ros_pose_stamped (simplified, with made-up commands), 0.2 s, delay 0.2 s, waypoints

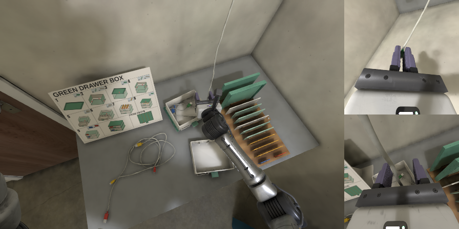R 597 -10 200, 87 38 -32, 40 -92 0, 50. L 616 1 784, 46 -27 -85, -4 95 -32, 10. Base. Head 17 66. Camera 217 18 803, 39 12 -91, 29 -96 0
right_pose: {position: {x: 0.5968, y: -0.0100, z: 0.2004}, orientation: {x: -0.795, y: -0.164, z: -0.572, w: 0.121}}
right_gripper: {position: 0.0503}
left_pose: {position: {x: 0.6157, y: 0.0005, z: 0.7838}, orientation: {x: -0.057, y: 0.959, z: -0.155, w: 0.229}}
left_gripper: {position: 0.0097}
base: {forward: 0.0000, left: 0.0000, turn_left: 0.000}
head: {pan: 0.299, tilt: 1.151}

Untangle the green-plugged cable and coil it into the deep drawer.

right_pose: {position: {x: 0.5976, y: -0.0108, z: 0.2006}, orientation: {x: -0.794, y: -0.165, z: -0.573, w: 0.120}}
right_gripper: {position: 0.0100}
left_pose: {position: {x: 0.6160, y: 0.0003, z: 0.7839}, orientation: {x: -0.057, y: 0.959, z: -0.155, w: 0.228}}
left_gripper: {position: 0.0000}
base: {forward: 0.0001, left: -0.0001, turn_left: 0.000}
